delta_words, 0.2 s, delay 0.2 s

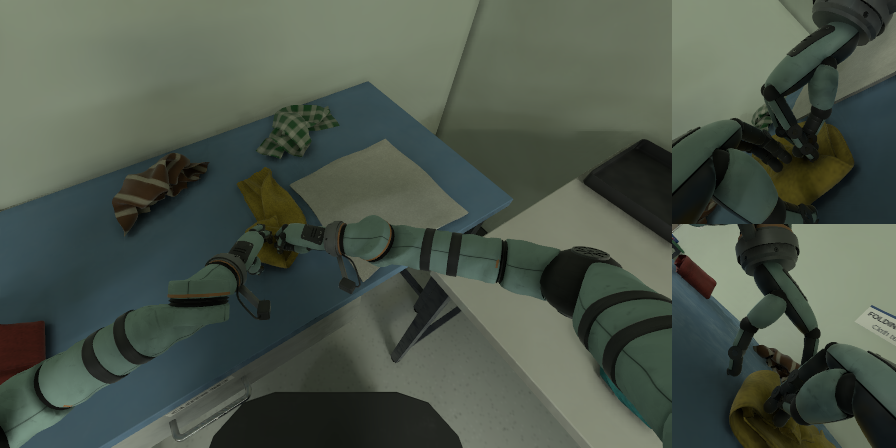R -112 534 315, -60 79 15, -77 -62 19, 0, tips 11 49 99, 17 36 103, 4 32 101. L -142 532 300, 7 94 34, -18 35 -92, 45, tips 13 -11 104, 17 -67 105, 4 -68 105. Base. Head 0 48. Camera 1364, 0 82 57, 100 0 0

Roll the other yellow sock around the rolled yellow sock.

R right 0t506518489i497483489m500495497 L down 11 open 1t500500500i500500500 B500500500
